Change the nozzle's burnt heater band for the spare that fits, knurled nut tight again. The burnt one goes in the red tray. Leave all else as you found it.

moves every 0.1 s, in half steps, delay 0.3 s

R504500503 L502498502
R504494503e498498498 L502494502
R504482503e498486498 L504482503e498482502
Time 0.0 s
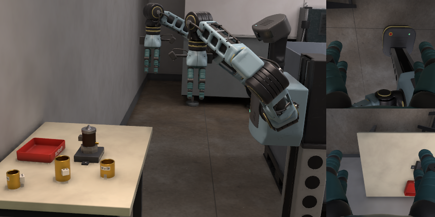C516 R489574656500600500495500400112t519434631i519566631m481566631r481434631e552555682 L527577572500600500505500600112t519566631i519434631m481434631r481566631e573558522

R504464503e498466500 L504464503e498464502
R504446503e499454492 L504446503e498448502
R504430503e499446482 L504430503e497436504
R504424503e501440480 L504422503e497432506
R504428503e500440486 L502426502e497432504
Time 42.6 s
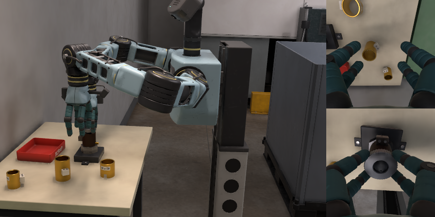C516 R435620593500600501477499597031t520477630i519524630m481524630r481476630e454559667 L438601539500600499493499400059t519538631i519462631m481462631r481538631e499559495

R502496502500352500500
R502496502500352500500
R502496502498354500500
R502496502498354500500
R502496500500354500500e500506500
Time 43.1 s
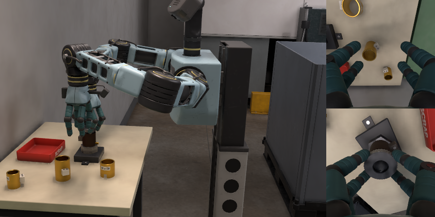C516 R435620594500600501403500526031t520477630i519524630m481524630r481476630e454562668 L438601539500600499493499400059t519538631i519462631m481462631r481538631e499559495

R502494500500352500500
R502492500500352500500
R502490500500360500500
R502494502500396500500
R502496502500438500500
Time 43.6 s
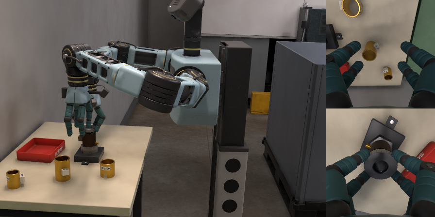C516 R435619593500600500424500435031t520477630i519524630m481524630r481476630e454563668 L438601539500600499493499400059t519538631i519462631m481462631r481538631e499559495

R503498503
hold
Rt498524491i501464482m501464482r501535482
Rt498520493i501468486m501468486r501531486
R502496502i501468486m501468486r501531486
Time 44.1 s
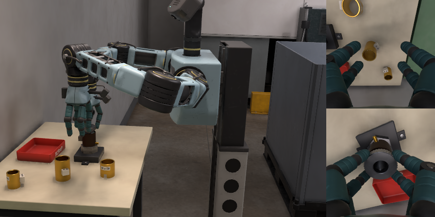C516 R435619593500600500460500408031t520477630i519524630m481524630r481476630e453564668 L438601539500600499493499400059t519538631i519462631m481462631r481538631e499559495

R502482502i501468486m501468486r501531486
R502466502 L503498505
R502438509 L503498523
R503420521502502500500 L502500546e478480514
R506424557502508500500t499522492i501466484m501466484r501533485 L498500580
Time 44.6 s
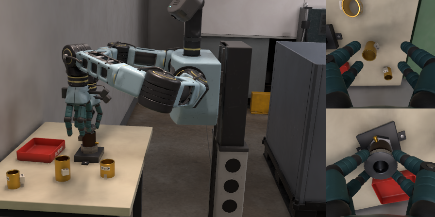C516 R435617593500600500461500408032t519477630i519524630m481524631r481476630e453563668 L438601539500600499493499400059t519538631i519462631m481462631r481538631e499559495

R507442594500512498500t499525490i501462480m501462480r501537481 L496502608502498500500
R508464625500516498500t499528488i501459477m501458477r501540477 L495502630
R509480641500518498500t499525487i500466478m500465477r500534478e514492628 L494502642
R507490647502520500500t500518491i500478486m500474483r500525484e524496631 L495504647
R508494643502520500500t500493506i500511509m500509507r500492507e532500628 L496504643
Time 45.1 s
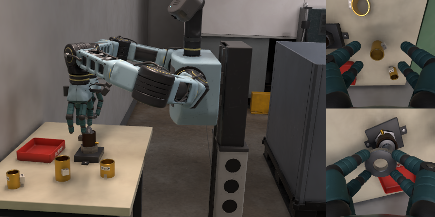C516 R435605602500600500457500410000t519492625i519504623m481505624r481495624e454558678 L437601550500600499494499400059t519538631i519462631m481462631r481538631e491554500

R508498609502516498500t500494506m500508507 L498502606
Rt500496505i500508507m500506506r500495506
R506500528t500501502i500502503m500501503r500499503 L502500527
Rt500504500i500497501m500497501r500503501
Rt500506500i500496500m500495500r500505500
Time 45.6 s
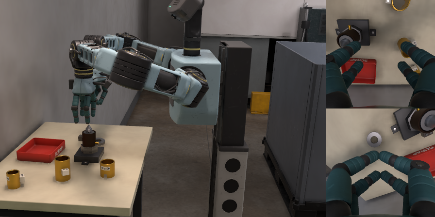C516 R436603627499600500447499415005t518488630i519509629m481510629r481490629e459558700 L436602575500600499494499400060t519538631i519462631m481462631r481538631e477548512

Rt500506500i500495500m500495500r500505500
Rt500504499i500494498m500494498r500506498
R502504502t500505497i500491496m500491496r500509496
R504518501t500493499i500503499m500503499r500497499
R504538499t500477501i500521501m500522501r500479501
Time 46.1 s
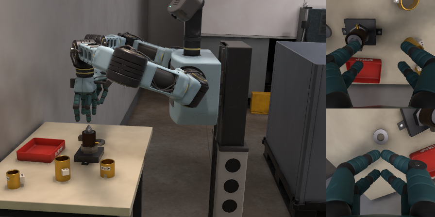C516 R436603629500600501446501416000t518494632i519508631m481507631r481493631e459558701 L436602577500600500494500400060t519538631i519462631m481462631r481538631e477548512

R505564497t500472501i500531501m500531501r500469501
R505582497t500476500i500527500m500527500r500473500
R507594497498500502500
R507594497m500507499
R507582497t500498500i500503500
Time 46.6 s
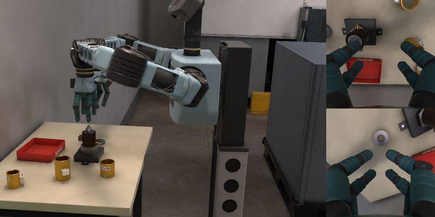C516 R436610628500600501446501416040t518471632i519527632m481527632r481473632e458561701 L436602577500600500494500400060t519538631i519462631m481462631r481538631e477548512

R507562497
R506538499
R504518499
hold
hold
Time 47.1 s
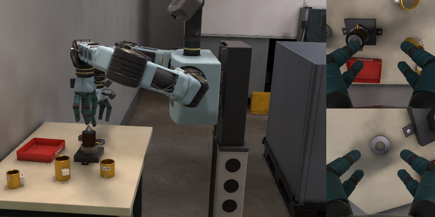C516 R437626628500600500446500416059t518462631i519538631m481537631r481462631e458568701 L436602577500600500494500400060t519538631i519462631m481462631r481538631e477548512

hold
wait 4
R502516500
R504534501
R504558501
R506574501
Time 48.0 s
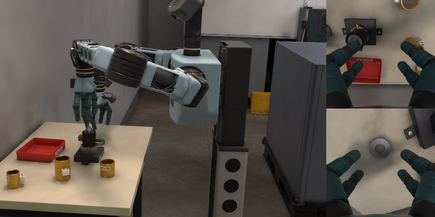C516 R437628628500600500446500416060t518462631i519538631m481538631r481462631e458569701 L436602577500600500494500400060t519538631i519462631m481462631r481538631e477548512

R504572501
R506562501500500500500
R504544501
R503532503
R502520502
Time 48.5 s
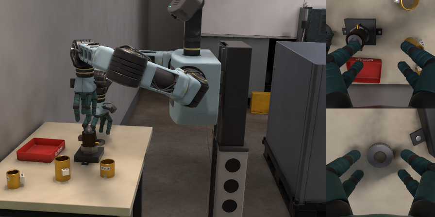C516 R438639628500600500446500416060t518462631i519538631m481538631r481462631e457574701 L436602577500600500494500400060t519538631i519462631m481462631r481538631e477548512

hold
R502504500
hold
hold
hold
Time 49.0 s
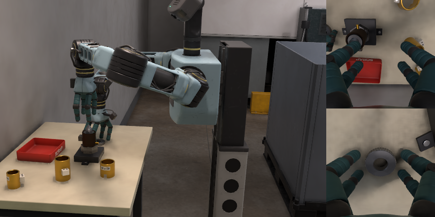C516 R438644628500600500446500416060t518462631i519538631m481538631r481462631e457576701 L436602577500600500494500400060t519538631i519462631m481462631r481538631e477548512

hold
R502500500
R502502500
R502504500
R502504500
R502506502
hold
R502506502
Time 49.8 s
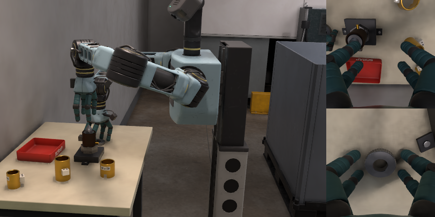C516 R438644628500600500446500416060t518462631i519538631m481538631r481462631e457577701 L436602577500600500494500400060t519538631i519462631m481462631r481538631e477548512

hold
R502506500
hold
R502500500
hold
Rm500501500
hold
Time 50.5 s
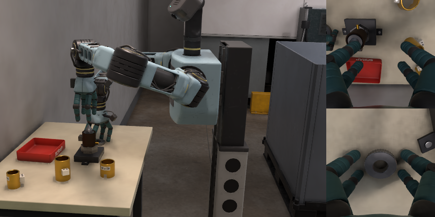C516 R438645628500600500446500416060t518462631i519538631m481537631r481462631e457577701 L436602577500600500494500400060t519538631i519462631m481462631r481538631e477548512

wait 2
Rt500505500i500495500m500495500r500505500
hold
Rt500505500m500495500r500505500
Rt500505500i500495500m500495500r500505500
Rt500505500i500495500m500495500r500505500
Rt500505500i500495500m500495500r500505500
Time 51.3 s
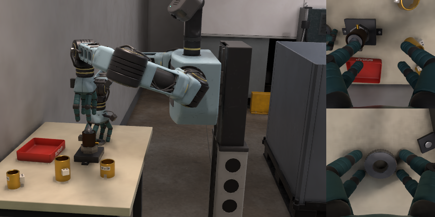C516 R438645628500600500446500416053t518466631i519535631m481534631r481466631e457577701 L436602577500600500494500400060t519538631i519462631m481462631r481538631e477548512

Rt500505500i500495500m500495500r500505500
Rt500505500i500495500m500495500r500505500
Rt500505500i500495500m500495500r500501500
Rt500505500i500495500m500499500
Rt500501500i500495500r500499500
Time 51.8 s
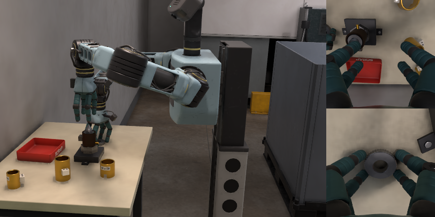C516 R438645628500600500446500416041t518472631i519529631m481528631r481472631e457577701 L436602577500600500494500400060t519538631i519462631m481462631r481538631e477548512

Ri500494500
R502496500t500509497i500487496m500485496r500514496
R502482500500502500500t500522492i500470488m500468488r500532488
R502460500500504500500t500532485i500458475m500456476r500545476
R502430500500506500500i500457474m500456474r500545475
R502402500500508500500m500456474r500543476
R502380500500510500500
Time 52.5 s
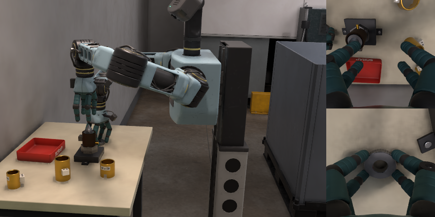C516 R438644628500600500446500416030t519477630i519523631m481526631r481474631e457576701 L436602577500600500494500400060t519538631i519462631m481462631r481538631e477548512

R501364504500512500500
R501358513500514500500
R501362531500514500500
R501380558502514500500
R500404580502514500500
